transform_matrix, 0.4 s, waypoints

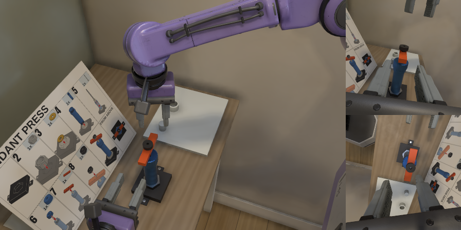R 538 -35 297, 0 0 -100, 84 54 0, 44. L 533 85 197, 20 -98 -9, -98 -20 0, 44. Base. Camera 256 383 871, 32 -58 -74, -88 -48 -1
right matrix: -0.535 0.845 -0.003 0.538 0.845 0.535 -0.002 -0.035 0.000 -0.004 -1.000 0.297; gripper: 0.044
left matrix: 0.020 -0.980 0.196 0.533 -0.086 -0.197 -0.977 0.085 0.996 0.003 -0.088 0.197; gripper: 0.044
base: 0.000 0.000 0.000

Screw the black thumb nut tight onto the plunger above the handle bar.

done
